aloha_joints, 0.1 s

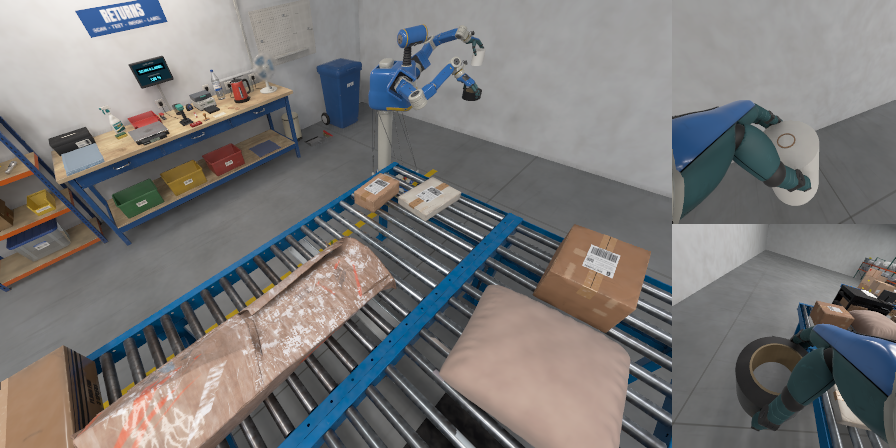R joints 61 74 -27 122 63 -99 102, 555 -245 1250, 29 31 -90, 74 -68 0, 96, tips 15 -14 121, 21 111 120, 4 107 125. L joints 41 105 -9 119 -108 88 -72, 515 417 1326, 51 -15 -84, -40 -91 -9, 88, tips 15 0 125, 21 -108 123, 4 -98 126. Torso joints 675. Base. Camera 646 -2363 2012, -37 62 -69, 90 43 -10
[0.713, 1.838, -0.164, 2.075, -1.889, 1.541, -1.259, 0.91, 0.015, 0.000, 0.125, 0.021, -0.108, 0.123, 0.004, -0.098, 0.126, 1.061, 1.299, -0.477, 2.132, 1.105, -1.727, 1.777, 1.00, 0.015, -0.014, 0.121, 0.021, 0.111, 0.120, 0.004, 0.107, 0.125, 0.675, 0.000, 0.000, 0.000]

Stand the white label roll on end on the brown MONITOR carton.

[0.755, 1.776, -0.193, 2.054, -1.931, 1.581, -1.281, 0.76, 0.018, -0.038, 0.122, 0.019, -0.092, 0.128, 0.006, -0.084, 0.126, 1.070, 1.279, -0.497, 2.104, 1.089, -1.723, 1.765, 0.98, 0.015, 0.000, 0.124, 0.020, 0.097, 0.124, 0.004, 0.095, 0.126, 0.675, 0.030, 0.007, -0.023]
